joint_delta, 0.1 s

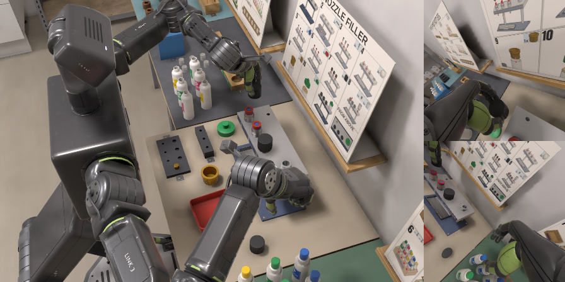R joints 138 82 -113 125 -85 73 -155, 392 -296 316, -1 0 -100, 94 34 -1, 45, tips 15 17 124, 24 77 125, 7 77 125, -10 40 66, -21 39 60. L joints 93 36 -84 115 60 -115 131, 484 168 244, 17 -9 -98, -54 -84 -2, 33, tips 15 -22 124, 24 -70 125, 6 -69 125, -10 -43 56, -22 -42 51. Torso joints 384. Base. Camera 126 -814 1151, 15 66 -74, 96 -27 -5

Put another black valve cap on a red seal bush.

R500500501500500500500501t500500500i500500500m500500500r500500500l500500500 L624402400450679489692485t502479495i499512497m499510496r500500500l501500500 B500500500
